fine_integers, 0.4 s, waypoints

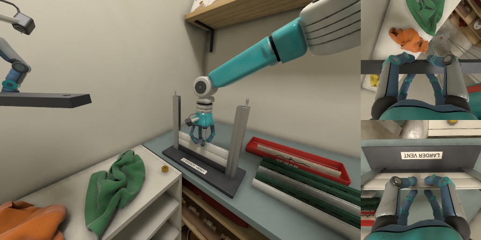R 566 -189 110, -1 1 -100, 99 -17 -1, 25, tips 0 -19 123, 19 0 123, 0 19 122, -19 0 123. L 383 217 338, 0 -1 -100, 44 -90 1, 37, tips 0 25 122, 25 0 122, 0 -25 122, -24 0 122. Base. Head -12 21. Camera 168 -19 365, 91 -19 -36, -20 -98 0
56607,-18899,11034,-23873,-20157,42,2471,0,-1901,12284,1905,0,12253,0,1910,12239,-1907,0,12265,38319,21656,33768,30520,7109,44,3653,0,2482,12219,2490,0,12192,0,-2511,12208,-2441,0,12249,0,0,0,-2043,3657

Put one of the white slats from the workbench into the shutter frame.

54561,-20169,25626,-23873,-20145,31,2864,0,-2184,12205,2065,0,12355,0,2108,12342,-2085,0,12269,38304,21656,33841,30521,7109,52,2172,-100,482,11218,189,700,11090,-700,-112,11008,556,700,10550,-2,1,0,-2045,3657
